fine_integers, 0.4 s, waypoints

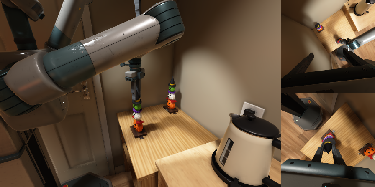R 504 9 265, 0 1 -100, 85 53 0, 34. L 612 180 713, 6 -3 -100, -48 -88 0, 128. Base. Camera 253 -659 577, 36 85 -38, 92 -40 -3
50363,934,26456,-15167,-27469,-93,3434,61215,18029,71305,30256,-7715,1069,12800,0,0,0

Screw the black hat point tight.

50399,923,26365,-27279,-15521,-15,2768,61246,18050,71293,30258,-7712,1049,12800,-15,-3,-2
